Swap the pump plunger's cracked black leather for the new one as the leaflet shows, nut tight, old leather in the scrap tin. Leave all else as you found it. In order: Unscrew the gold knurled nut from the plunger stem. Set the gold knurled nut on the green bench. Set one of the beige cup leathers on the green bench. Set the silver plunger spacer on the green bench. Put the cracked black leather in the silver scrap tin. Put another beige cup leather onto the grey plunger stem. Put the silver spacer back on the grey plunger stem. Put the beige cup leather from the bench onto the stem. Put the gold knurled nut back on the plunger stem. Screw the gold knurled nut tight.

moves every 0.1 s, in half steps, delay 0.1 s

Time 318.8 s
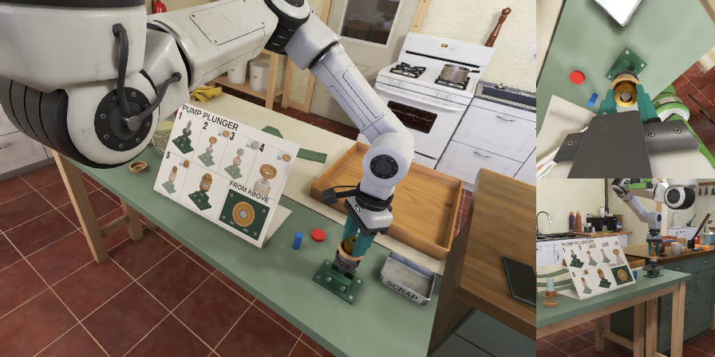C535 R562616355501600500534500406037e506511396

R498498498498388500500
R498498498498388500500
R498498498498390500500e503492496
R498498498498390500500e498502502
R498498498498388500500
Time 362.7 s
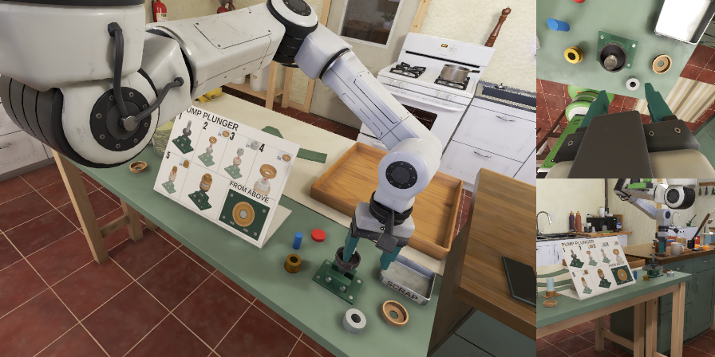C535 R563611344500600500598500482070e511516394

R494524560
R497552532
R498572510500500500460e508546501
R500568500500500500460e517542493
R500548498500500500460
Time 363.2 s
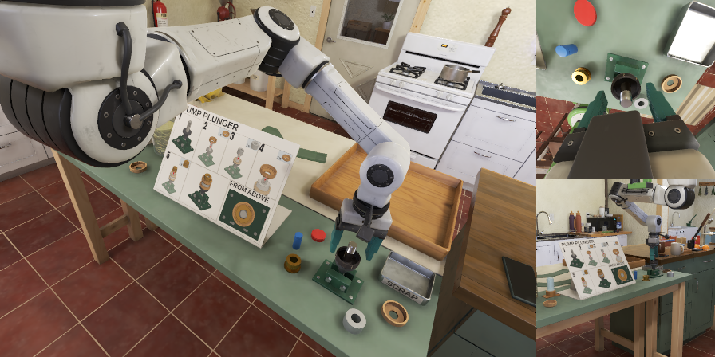C535 R561623355500600500598500481071e504522399

R500524500
R500506500500500498460
R500500500500500500460
R500500500500500500490
R500500500500500500490
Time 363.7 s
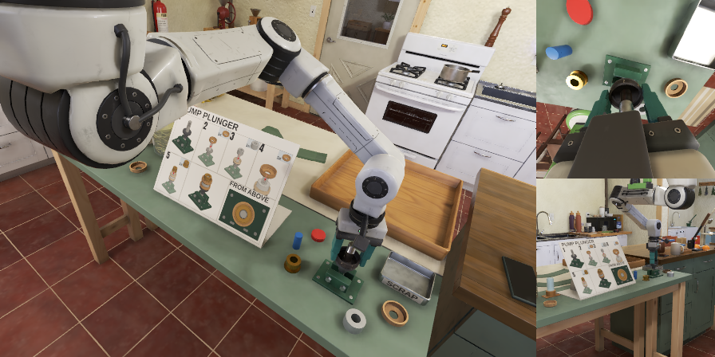C535 R561628355500600500598500482056e505527399

R500500500500500500490
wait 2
R500490500
R500478500
R500458498
R498444498e489460504
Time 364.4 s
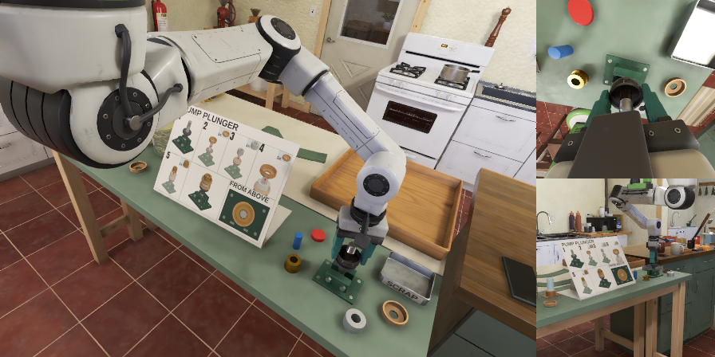C535 R562626355500600500598500482056e505526399

R500436500e489456502
R504440501e490458500
R518454501e501472494
R540468503e516490488
R566482505
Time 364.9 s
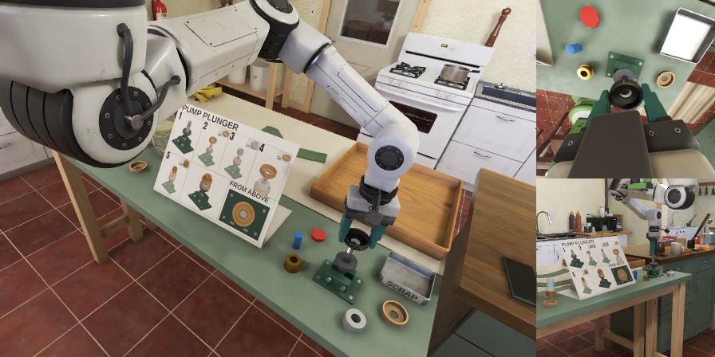C535 R563611355500600500598500482056e503516399

R588494508
R598500508
R600506508
R596518508502500498500e563536450
R592534509e559544447
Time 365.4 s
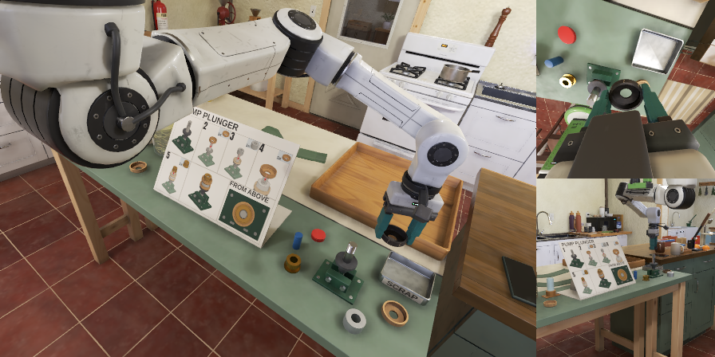C535 R586609357499600499598501482056e516523391

R580554507e556554444
R564574506e545566447
R544586503e534570453
R526588502e525564460
R512578502
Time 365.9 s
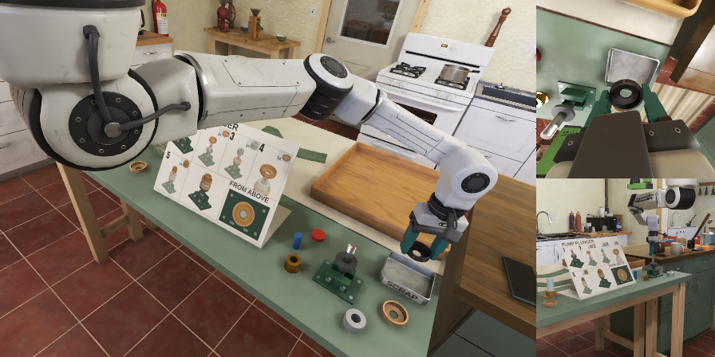C535 R605625359499600500598500482056e530538377

R504556503
R502530500
R500512500
hold
hold
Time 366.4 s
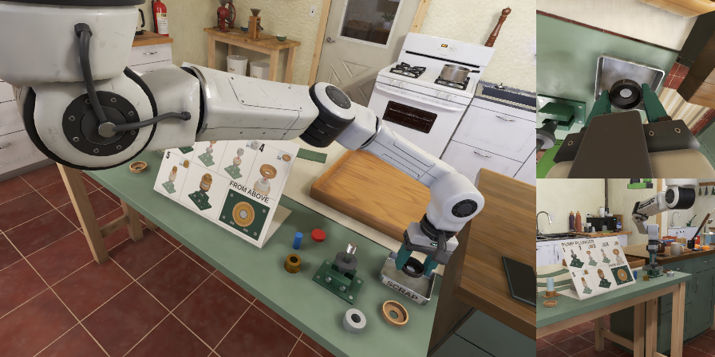C535 R607637359500600500598500481056e531547372

hold
R500512500
R502524500
R502538498
R500544498500500500510
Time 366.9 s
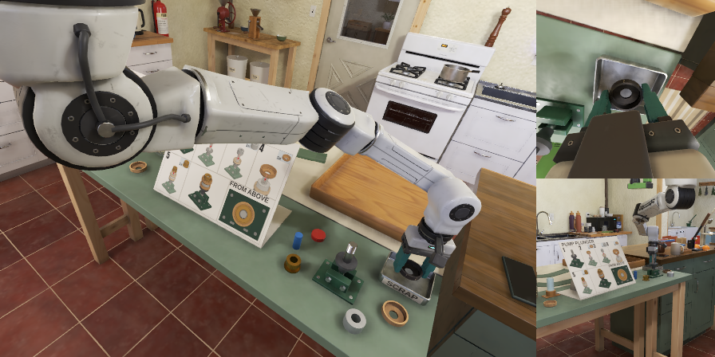C535 R607641359500600500598500481056e532549371

R500536500500500500508
R500522500
hold
hold
hold
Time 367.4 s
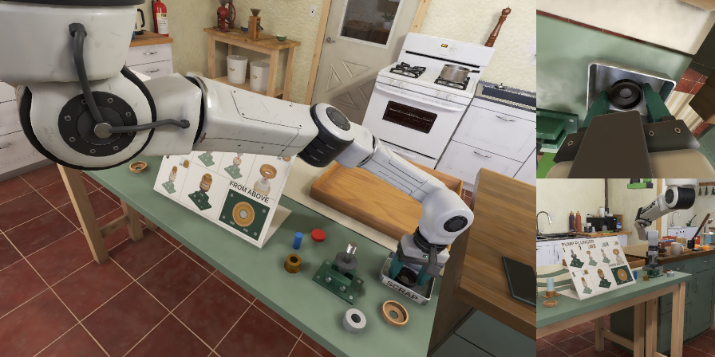C535 R607648359500600500598500481064e532555367

R500500500
hold
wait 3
R500490500
R500482500
R500470500
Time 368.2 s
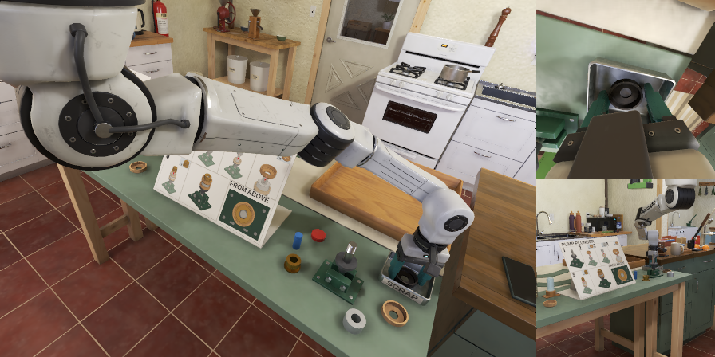C535 R607647359500600500598500481064e532555367

R500458500
R500434500e498448524
R500412500
R500396500
R500390500
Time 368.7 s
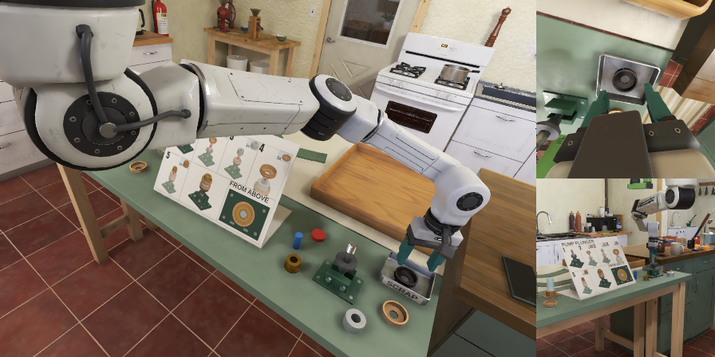C535 R607630359500600500598500481064e531544373

R500388500e495430517
R498388500
R498388500
R498390500e491436507
R489390502e487430508
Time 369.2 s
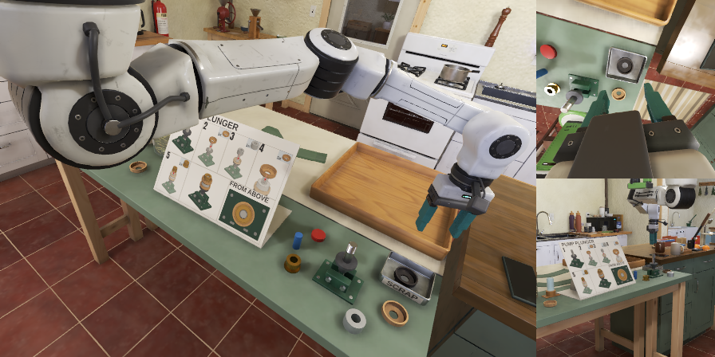C535 R607600359500600500598500481064e529526378

R475394506500500500511e475432518
R451408514e454434535
R428428519
R409458523
R405482525
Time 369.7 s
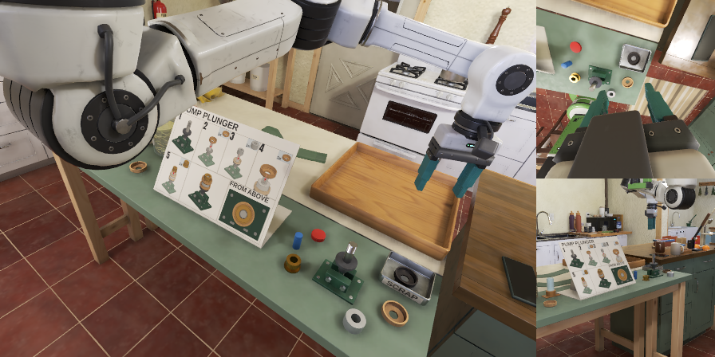C535 R595576362501600500598499481071e518508386

R422496520e434476542
R445500513
R470502507
hold
hold
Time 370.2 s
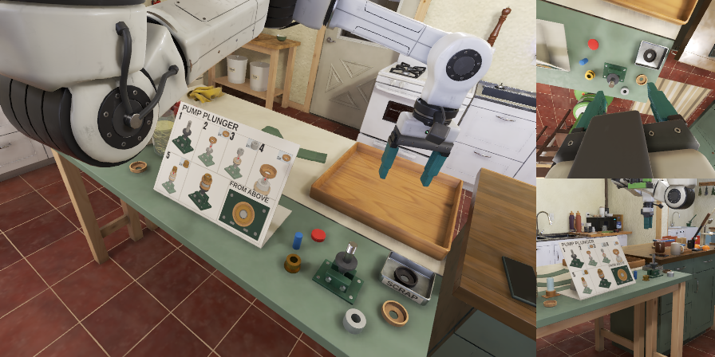C535 R579575366501600500598499482075e503502396

hold
B500500503
B500500510
B500500519
B500500530
B500500540
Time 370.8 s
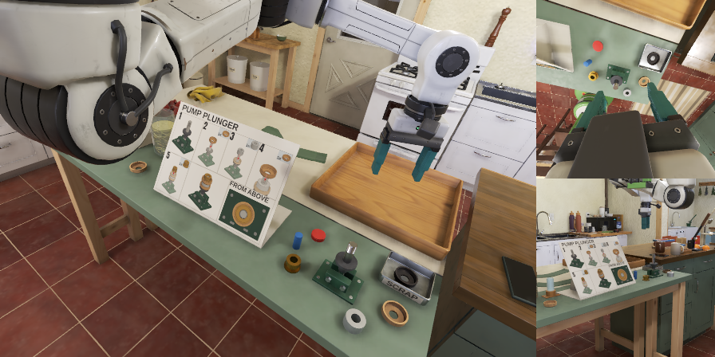C535 R575575372500600500599500485075e498502398

B500500548
B500500556
B500500564
B500500570
B500500573
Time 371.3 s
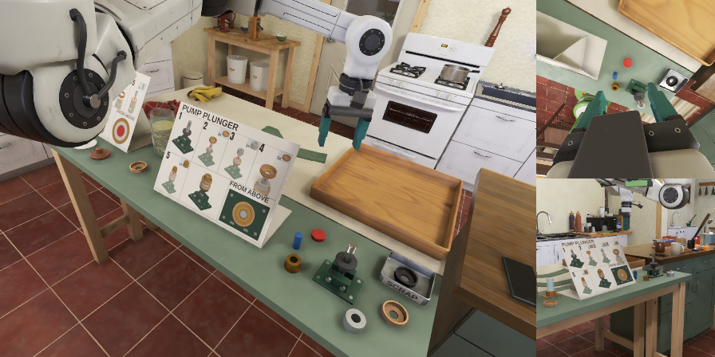C535 R547575401500600500600500505075e466502412

B500500576
B500500577
B500500577
B500500575
B500500571
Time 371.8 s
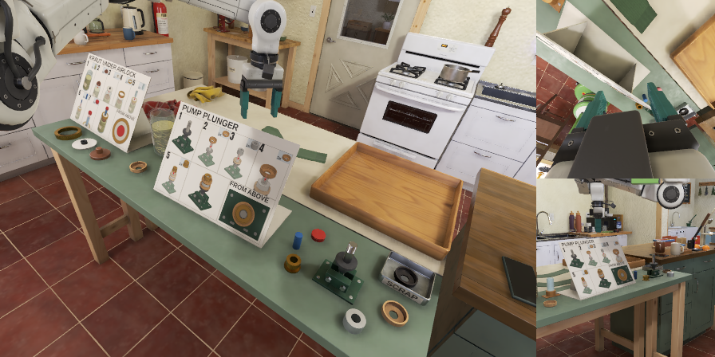C535 R497575432500600500594500534075e417502419

B500500567
B500500561
B500500552
B500500544
B500500535
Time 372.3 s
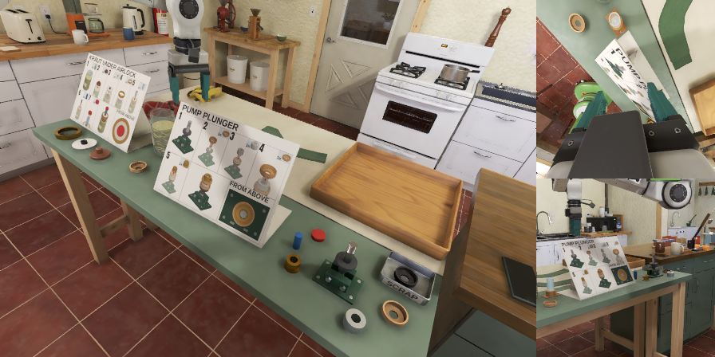C535 R450575446500600500583500556075e375502414

B500500525
B500500514
hold
hold
hold
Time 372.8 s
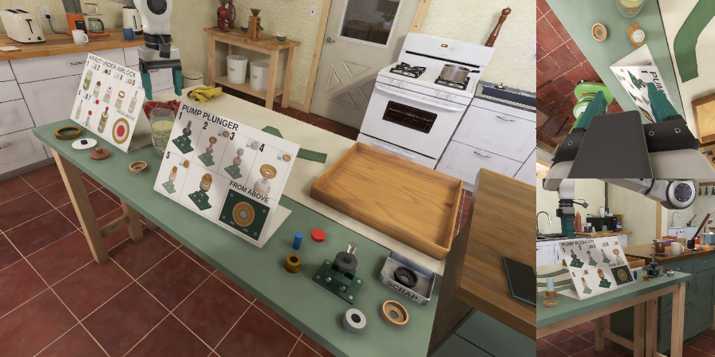C535 R434575448500600500578500562075e361502409

R483500505
R462500510
R436500520
R417504527
R406518527e441510478
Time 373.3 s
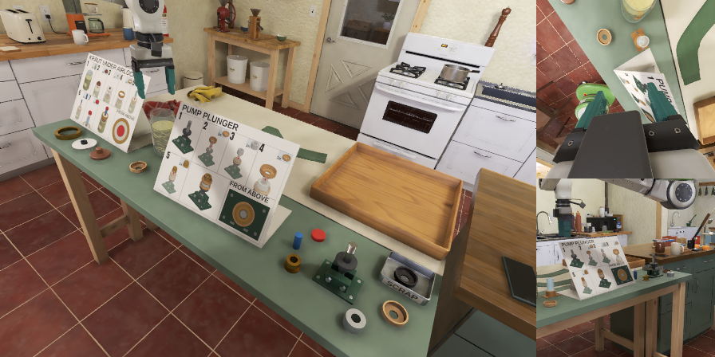C535 R426575450500600500578500562075e356503408

R409534525e448516481
R423556524e458528487
R436576520
R455592513
R472598508
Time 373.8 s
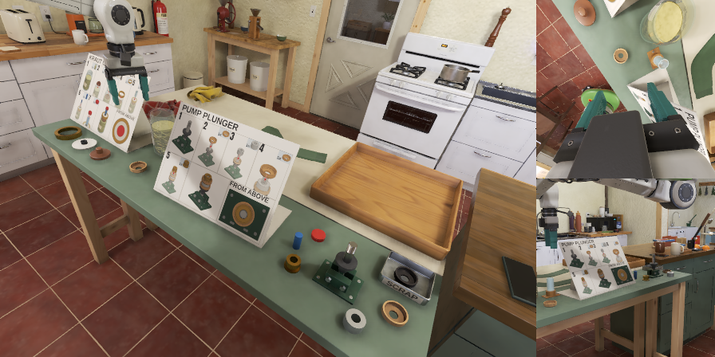C535 R404587457500600500578500562075e343510404

R485602504e502554511
R494604501500502500500
R498604500
R500604500e514562510
R502602500
